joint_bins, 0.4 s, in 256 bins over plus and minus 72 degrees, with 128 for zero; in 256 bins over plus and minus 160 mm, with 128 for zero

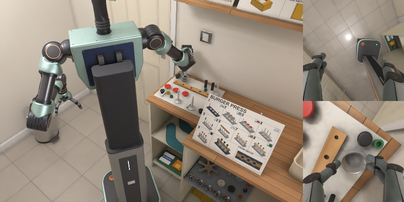R joints 9 43 59 44 -76 -1, 411 -585 43, 0 0 -100, 94 -34 0, 62, tips 0 -40 146, 12 39 147, -12 39 146. L joints -39 26 138 20 -95 109, 215 282 127, 0 0 -100, 0 -100 0, 126, tips 0 75 145, 12 -74 147, -12 -74 147. Torso joints 931. Base. Camera -1046 86 1203, 72 -20 -66, -29 -96 -3

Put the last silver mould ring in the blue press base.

129 128 127 127 128 127 101 128 133 127 128 124 128 128 123 128 128 128 128 128 128 128 255 128 128 128 128 128 128 128 128 128 128 128 128 128
